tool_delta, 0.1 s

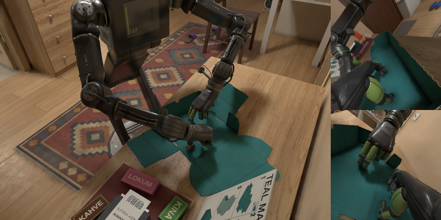R 115 741 629, 14 99 6, 87 -15 48, 29, tips 17 16 107, 16 77 107, 6 44 74, -10 40 66, -21 39 60. L 128 734 765, 6 100 -7, 80 0 60, 61, tips 14 -11 124, 23 -87 125, 6 -85 125, -10 -40 62, -21 -40 55. Base. Camera 752, -2 67 75, 100 3 0

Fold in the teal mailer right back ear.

R500498502499501500501t500500500i500500500m500500500r500500500l500500500 L503505515496501500504t501502500i500499501m500498500r500500498l500499499 B500500500
